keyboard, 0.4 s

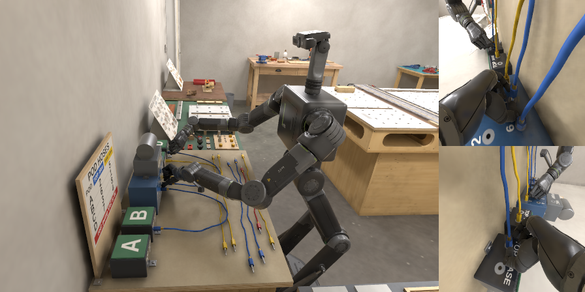R -252 738 1433, -81 57 -15, 19 1 -98, 12, tips 18 28 106, 17 66 107, 7 44 73, -10 40 63, -22 40 57. L -233 745 1128, -81 59 0, 0 0 -100, 12, tips 16 -28 105, 17 -66 107, 6 -43 74, -10 -40 66, -21 -39 60. Base. Camera 784, 2 43 90, 100 -5 0

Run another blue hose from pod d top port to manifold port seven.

R> d19 r18 w1 ring 0 0 1 little 1 0 1 L> d19 r2 w1 q2 l3 z11 thumb 0 0 -1 index 1 0 1
